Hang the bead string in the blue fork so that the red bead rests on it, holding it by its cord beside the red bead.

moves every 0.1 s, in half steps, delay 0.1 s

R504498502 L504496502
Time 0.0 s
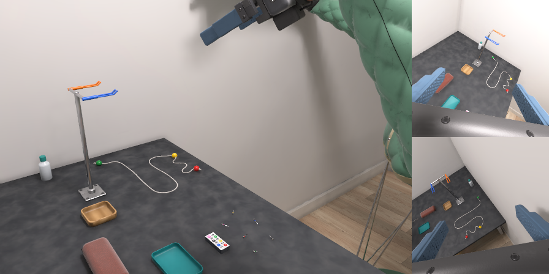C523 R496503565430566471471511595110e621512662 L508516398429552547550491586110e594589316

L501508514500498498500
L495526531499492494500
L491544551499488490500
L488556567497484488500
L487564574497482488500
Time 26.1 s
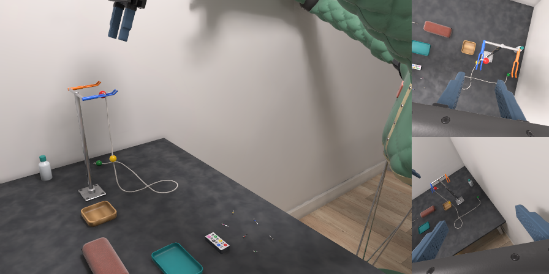C523 R496503566430566471471511595110e621512662 L447529471472593478440500580050e547481387

hold
hold
hold
hold
hold
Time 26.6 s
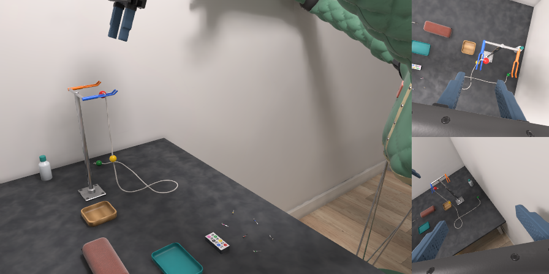C523 R496503566430566471471511595110e621512662 L447529471472593478440500580050e547481387

hold
hold
hold
hold
hold
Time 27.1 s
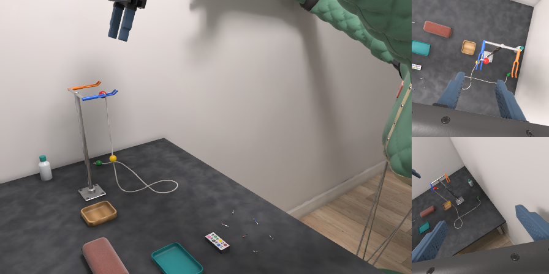C523 R496503566430566471471511595110e621512662 L447529471472593478440500580050e547481387

hold
hold
hold
hold
hold
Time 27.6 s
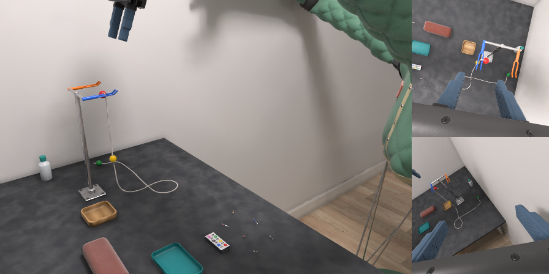C523 R496503566430566471471511595110e621512662 L447529471472593478440500580050e547481387

hold
hold
hold
hold
hold
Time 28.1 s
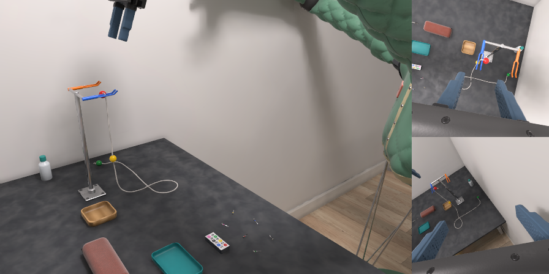C523 R496503566430566471471511595110e621512662 L447529471472593478440500580050e547481387

hold
L506512501495500509500
L509528505489500515500
L513540509484500522500
L515550511478500526497e484510518
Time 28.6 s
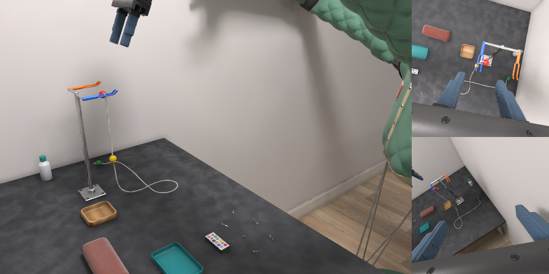C523 R496503565430566471471511595110e621512662 L448533472465590474440500580050e548480387

L515554511477500530500e473524516
L513556509476500528500e465536515
L515554511478500528497e468528525
L515554511478500528500e473514537
L515550509479500530497e474514541
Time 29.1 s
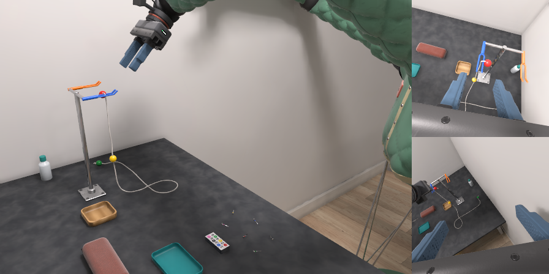C523 R496503566430566471471511595110e621512662 L451549475443571457440500580044e544483389

L515550509477500530500e461536536
L509550505476500528497e459540538
L500548498478500528500e464528547
L487542489478500528497e466532543
L478538482478500528500e461548532
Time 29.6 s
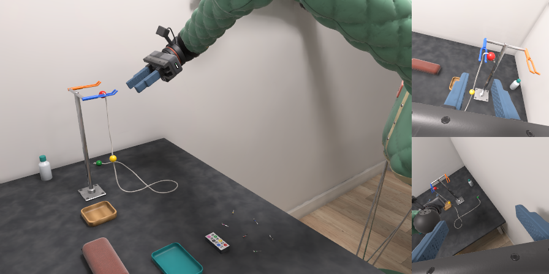C523 R496503566430566471471511595110e621512662 L452562476428543446440500580035e538488396

L467532471480500526497e464552521
L461524467484500522500e469546517
L463516469489500513497e479534512
L467510473495500507500e484526505
L469506473498500502497
